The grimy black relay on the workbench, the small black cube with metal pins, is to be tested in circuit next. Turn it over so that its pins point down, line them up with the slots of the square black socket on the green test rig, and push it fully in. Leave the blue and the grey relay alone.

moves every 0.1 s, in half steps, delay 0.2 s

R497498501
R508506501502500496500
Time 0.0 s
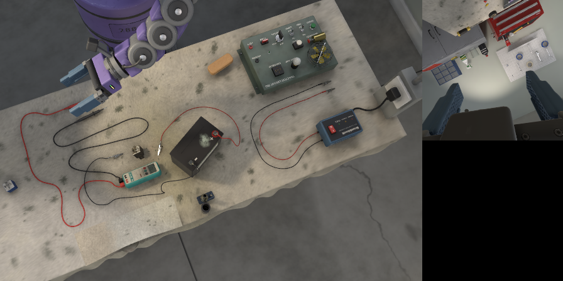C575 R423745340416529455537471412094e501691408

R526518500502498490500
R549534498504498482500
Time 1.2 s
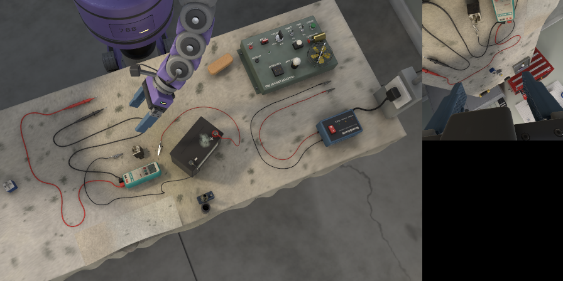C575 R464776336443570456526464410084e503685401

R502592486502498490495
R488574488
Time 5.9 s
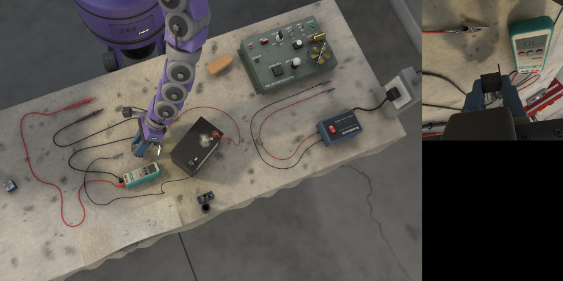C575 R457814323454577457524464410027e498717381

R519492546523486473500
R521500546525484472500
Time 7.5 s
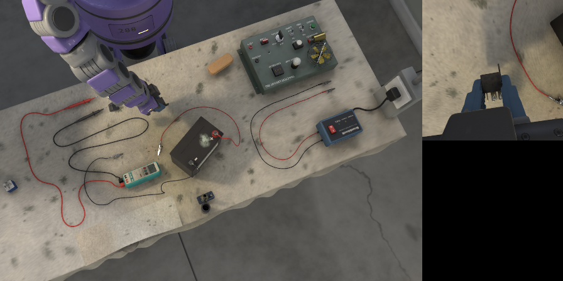C575 R475812362535592517551497414027e424705372

R518514534519486478500e502544486
R512524523512492488500e518528475
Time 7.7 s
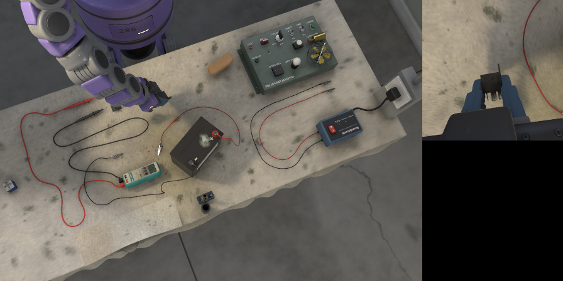C575 R477814367542587526555499416027e420711372

R504534511504496495500e519526476
R502526505e514516484
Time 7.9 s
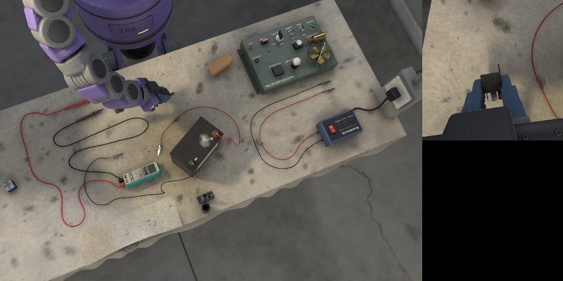C575 R478815370548581534559499419027e420716372

R501512503e509504489
R499502502
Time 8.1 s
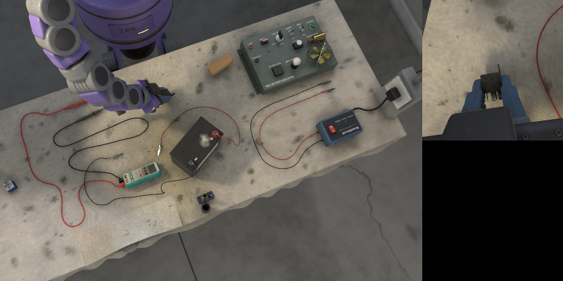C575 R479820371548580536560500420027e422719369

hold
hold
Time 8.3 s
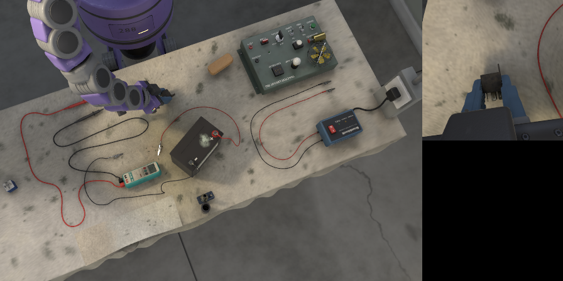C575 R479821371548580535560499420027e423720368

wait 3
R501498503
hold
R501498503
hold
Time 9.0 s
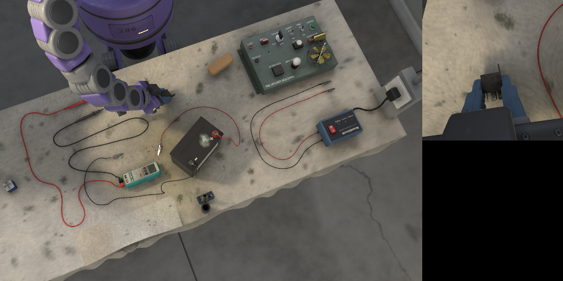C575 R479821371548580535560500420027e423720367

hold
R501504503
R501510503
R501508503e508504491
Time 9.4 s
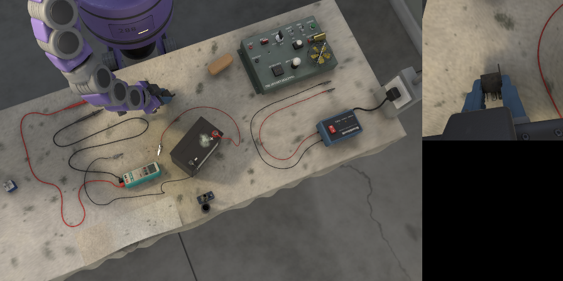C575 R479821371548580535560500420027e423720367

R499504502500500500523e511500485
hold
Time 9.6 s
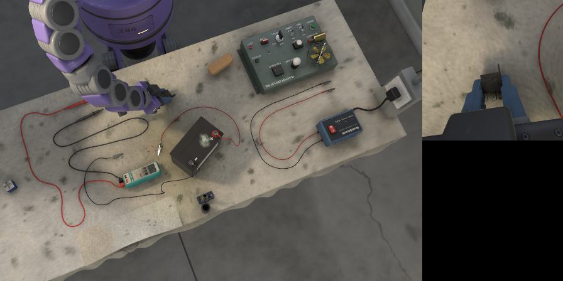C575 R479822371548580535560500420027e423721367

R499500502
hold
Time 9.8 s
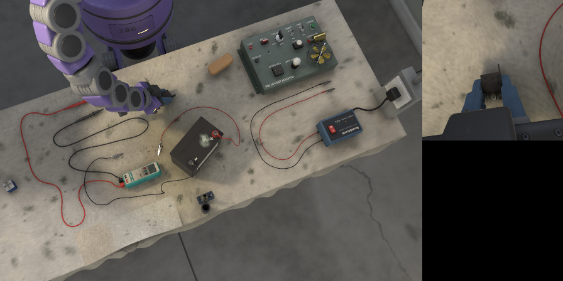C575 R479823371548580536560500420027e424721366

hold
hold
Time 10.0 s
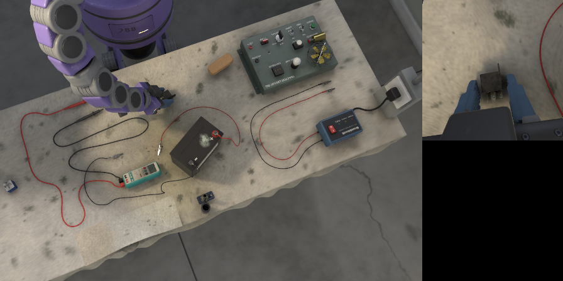C575 R479823371548580536560500420045e424721366

hold
hold
R500494500495500507500
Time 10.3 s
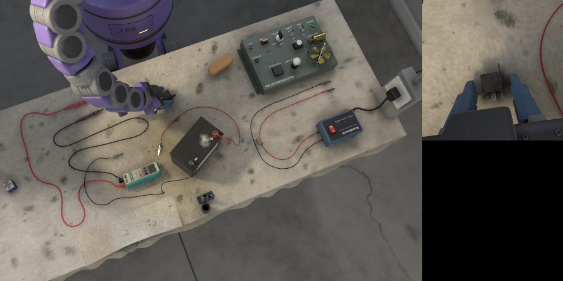C575 R479823371548580536560500420050e424721366

R500492500490500513500
R501490503485500520500
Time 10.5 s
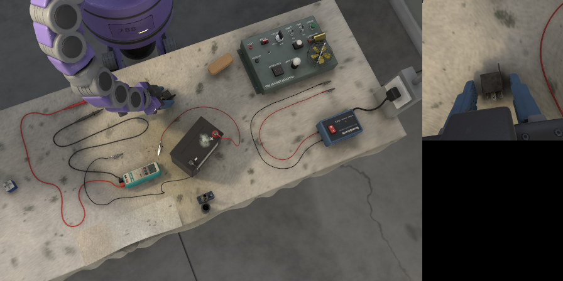C575 R479823371548580535560500420050e424721366

R501492503482500525500
R502494505480500526500
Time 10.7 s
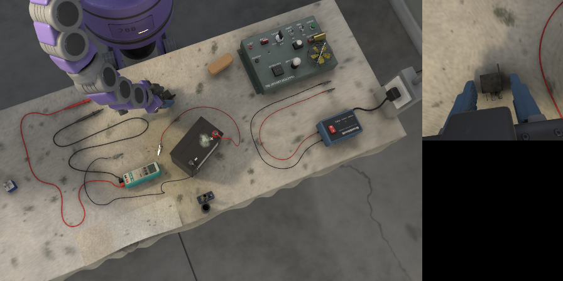C575 R479822371543585531560500420050e426718365

R501494503479500528500
R501494503478500530500
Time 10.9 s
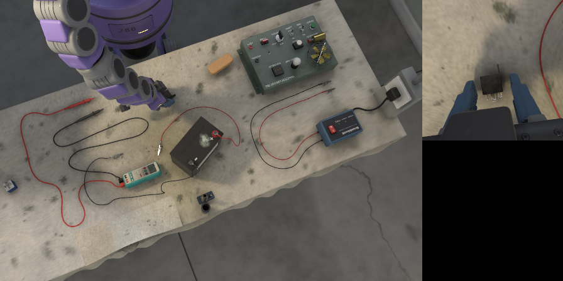C575 R479822371536589527560500420050e433712364

R501496503478500530500
R500498504478500530500
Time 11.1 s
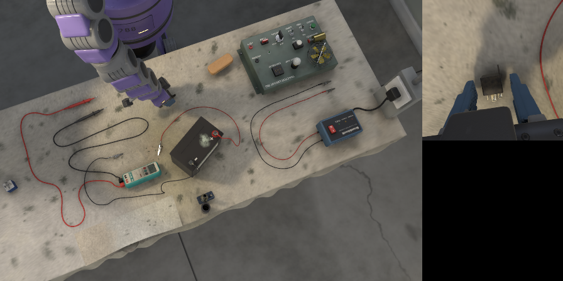C575 R479822371524596518560500420050e443706365

R501498503476500529500
R501498503478500530500
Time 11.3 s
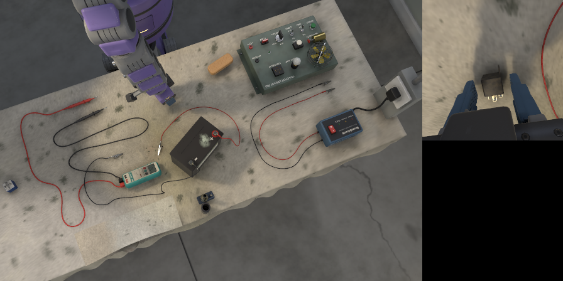C575 R479822371513599510559500420050e456702368

R501496503478500530500
R501496503478500530500
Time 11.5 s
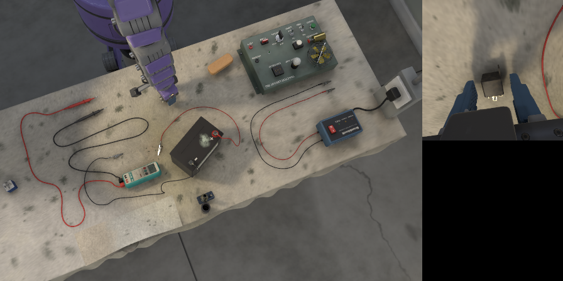C575 R480822371502600501559500420050e471700373

R499496502478498530500
R500496500478498530500
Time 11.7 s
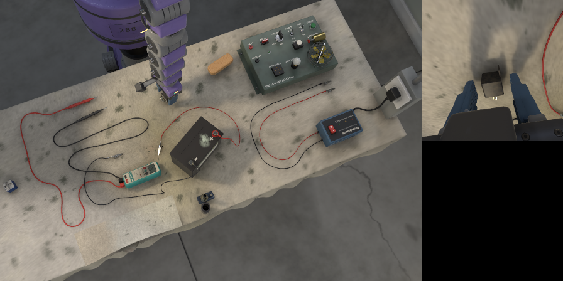C575 R480822371491599494559500419050e485700380

R502496501476500529500
R501496503476500531500
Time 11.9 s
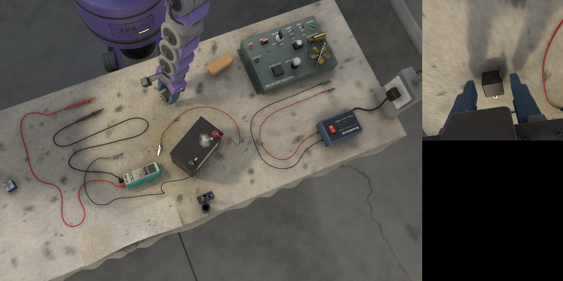C575 R480822371483598488560500420050e498702389

R500498504477500532500
R500498504478500530500
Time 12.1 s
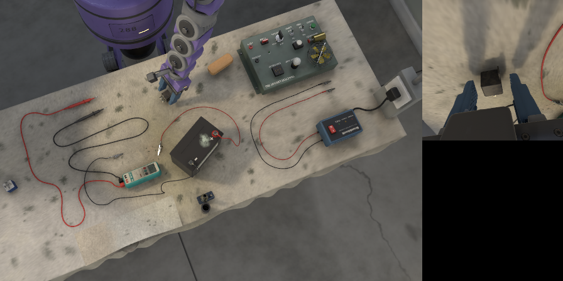C575 R480821371473594479560500420050e510706399

R498498504478500530500
R497498503481500529500
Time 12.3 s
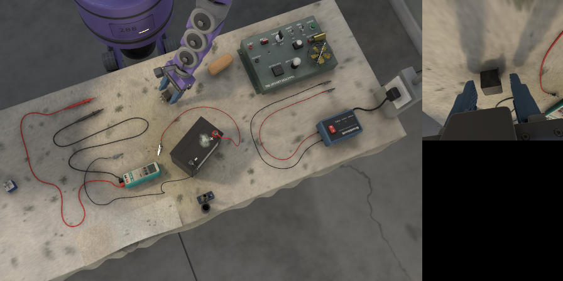C575 R480821371460586469560500420050e519713411

R498498504482500525500
R498500504485500520500
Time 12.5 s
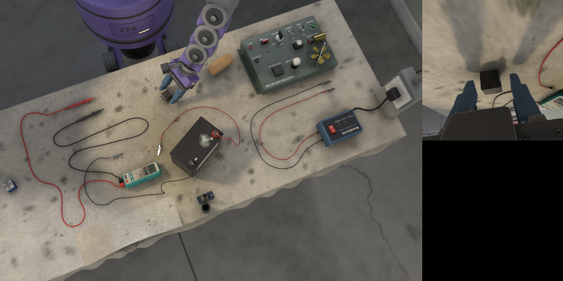C575 R480821371450578463560500420050e525720421

R497498503489500515500
hold
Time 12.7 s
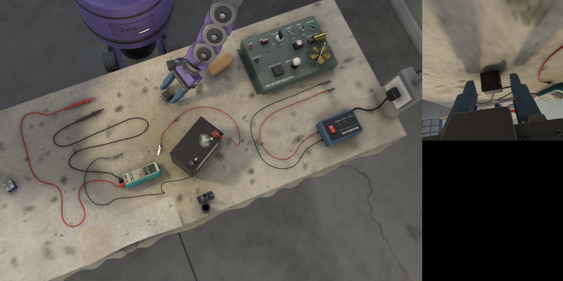C575 R480821371444571458560500420050e527727429

hold
R497496501500500500500
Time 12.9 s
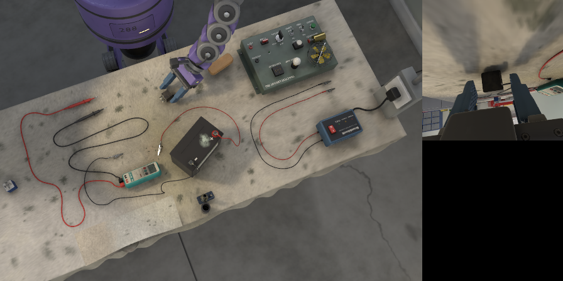C575 R480821372441567456560500420050e528731433

hold
hold
hold
